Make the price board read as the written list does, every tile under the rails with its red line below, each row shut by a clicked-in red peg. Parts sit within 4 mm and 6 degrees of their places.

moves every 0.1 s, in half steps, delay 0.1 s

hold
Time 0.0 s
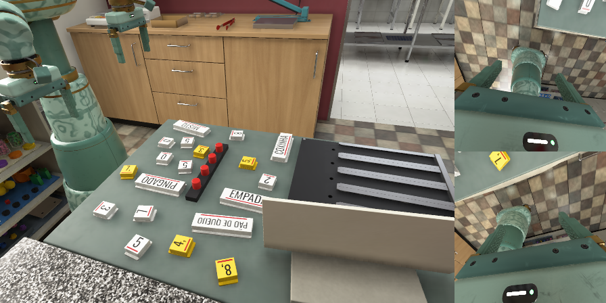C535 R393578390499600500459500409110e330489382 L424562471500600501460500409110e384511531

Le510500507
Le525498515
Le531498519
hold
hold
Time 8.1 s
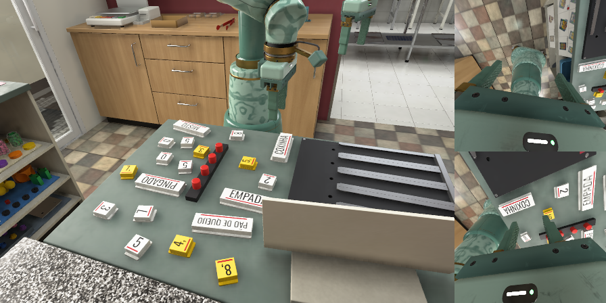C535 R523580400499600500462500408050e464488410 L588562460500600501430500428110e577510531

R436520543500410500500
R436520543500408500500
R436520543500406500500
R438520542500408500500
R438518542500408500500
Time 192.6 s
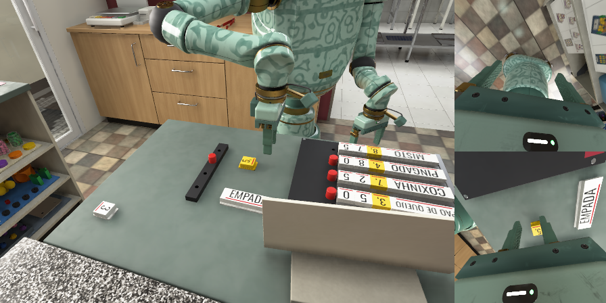C535 R517599390500600500467500406038e461531434 L613648453500600501410500457110e629599523

R382498513500500500500
R395500511
R414500509
R443500505
R464500503
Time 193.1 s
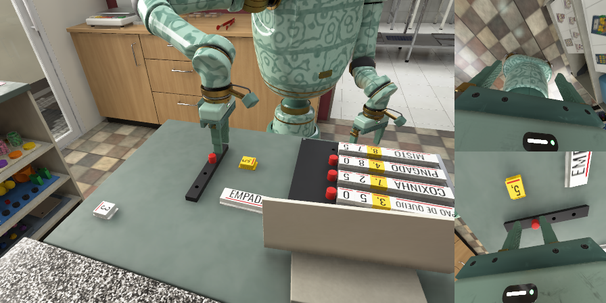C535 R489599393500600500467500406038e449522450 L613648453500600501410500457110e629599523

R484498503
R495498503
hold
hold
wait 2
R502512499
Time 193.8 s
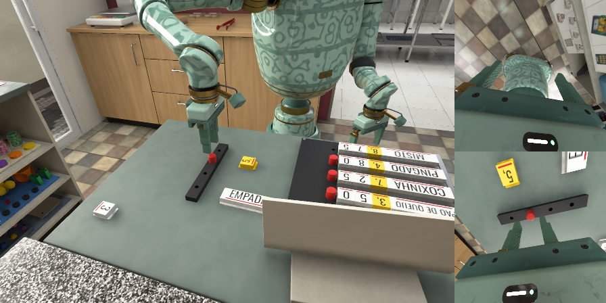C535 R484599394500600500467500406038e448520452 L613648453500600501410500457110e629599523

R502526499
R502538499
R500538500
R500528500
R500514500500500500462
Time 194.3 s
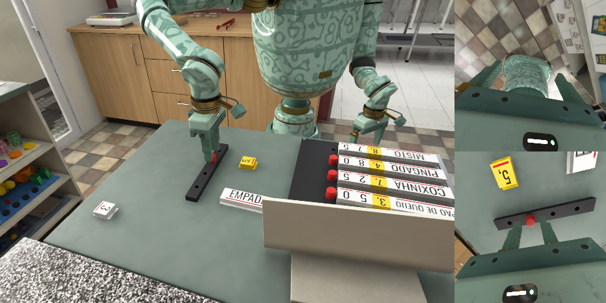C535 R484605393500600500467500406038e449522450 L613648453500600501410500457110e629599523

R500506500
R498504501
hold
hold
R499484503
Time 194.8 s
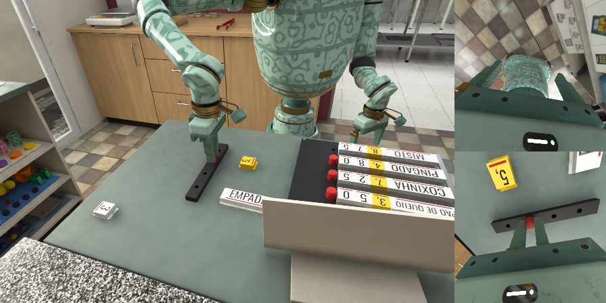C535 R484607393500600500467500406018e449523449 L613648453500600500410500457110e629599523

R501464502
R514452502
R533454505
R562466506
R592480508
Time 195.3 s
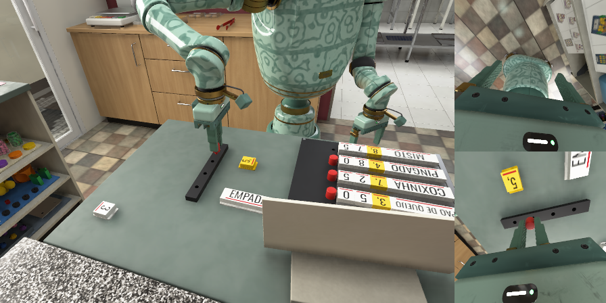C535 R489598394500600500467500406018e449521451 L613648453500600501410500457110e629599523

R613492511
R622498512
R627498512e554536431
R629498513
R627498512499500498500
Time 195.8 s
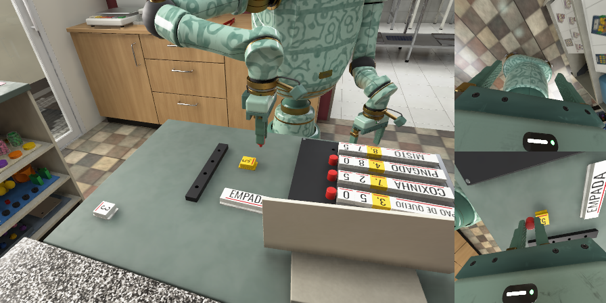C535 R519597396500600500467500406018e458530437 L613648453500600501410500457110e629599523

R626500514
R625500513
R622498512
R611498512
R595500511
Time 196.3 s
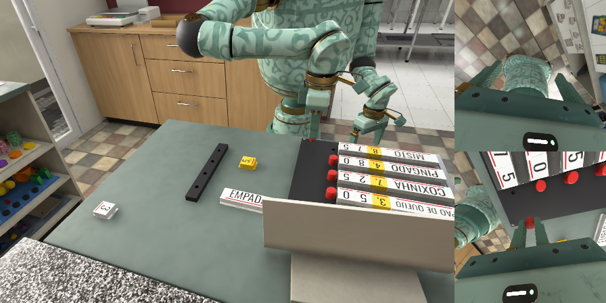C535 R552597399500600500467500406018e480538420 L613648453500600501410500457110e629599523

R565506507
R539514504
R517524503
R505528502
R500520500
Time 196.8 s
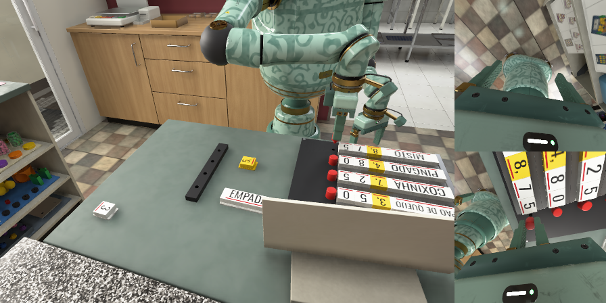C535 R565601401500600500467500406018e494541414 L613648453500600501410500457110e629599523

R498508501
hold
hold
R500502500
R499506498
R497508499
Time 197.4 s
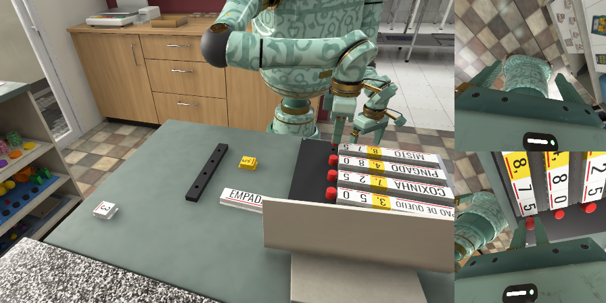C535 R565603401500600500467500406018e494543414 L613648453500600501410500457110e629599523

R498508501
R500508500
R500510500
R500508500
R500508500500502500500
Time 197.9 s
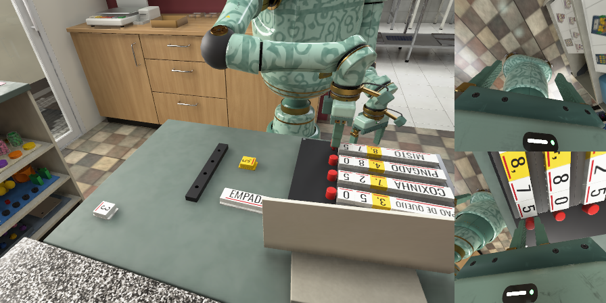C535 R565605400500600500467500406018e494544415 L613648453500600501410500457110e629599523

hold
hold
hold
R498510501
R498516501
R500518500
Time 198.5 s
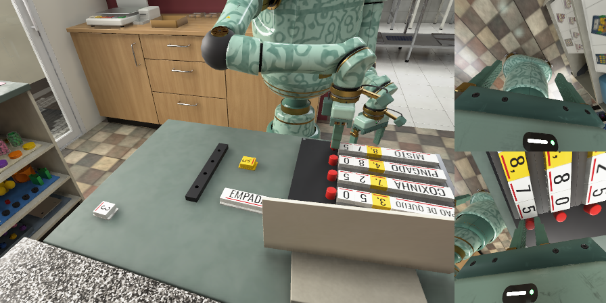C535 R565606400500600500466500406018e494545415 L613648453500600501410500457110e629599523

R500520500
R500518500
hold
hold
R498504501
R500498500
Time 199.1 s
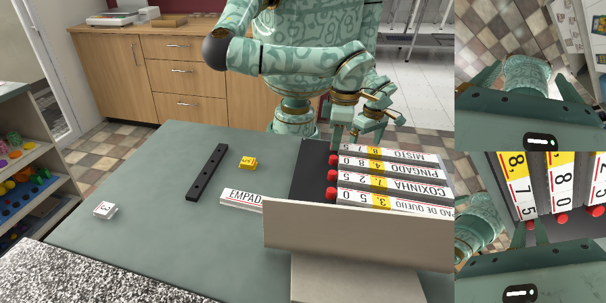C535 R565608400500600500466500406018e494545415 L613648453500600500410500457110e629599523

R500496500
hold
hold
R500496500500500500520
hold
hold
